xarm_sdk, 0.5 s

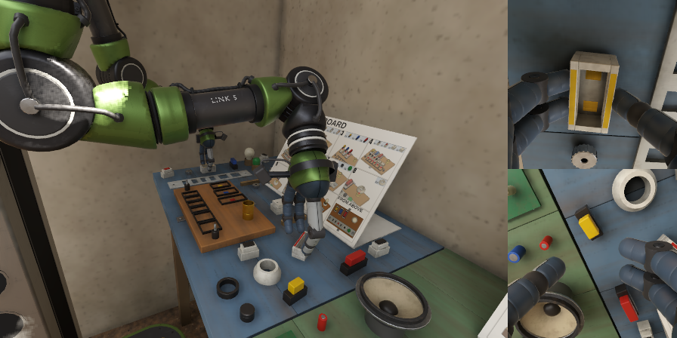R 346 -322 959, 0 0 -100, 36 93 0, 41, tips 0 -30 146, 12 28 147, -12 28 147. L 441 343 846, 0 0 -100, -10 -100 0, 25, tips 0 21 144, 12 -22 146, -12 -22 146. Base. Camera 73 -599 1226, 49 79 -36, 85 -52 3
right.set_servo_cartesian([346.5, -321.8, 958.5, -179.9, -0.1, 159.2])
right.set_gripper_position(277)
right.move_thumb(0.0, -29.9, 145.6)
right.move_index(11.5, 28.3, 146.7)
right.move_middle(-11.5, 28.4, 146.7)
left.set_servo_cartesian([440.7, 342.6, 846.1, -179.9, 0.0, -5.7])
left.set_gripper_position(172)
left.move_thumb(0.0, 20.7, 143.7)
left.move_index(11.5, -21.8, 146.2)
left.move_middle(-11.5, -21.9, 146.2)
base.move(0.0, 0.0, 0.0)

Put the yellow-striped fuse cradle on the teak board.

right.set_servo_cartesian([346.6, -321.7, 958.5, -179.9, -0.1, 159.2])
right.set_gripper_position(283)
right.move_thumb(0.0, -30.5, 145.7)
right.move_index(11.5, 28.7, 146.8)
right.move_middle(-11.5, 28.7, 146.8)
left.set_servo_cartesian([433.1, 293.3, 878.9, -179.8, 0.0, -5.1])
left.set_gripper_position(71)
left.move_thumb(0.0, -5.6, 131.0)
left.move_index(11.5, 2.2, 137.2)
left.move_middle(-11.5, 2.2, 137.2)
base.move(0.2, -0.1, 0.0)
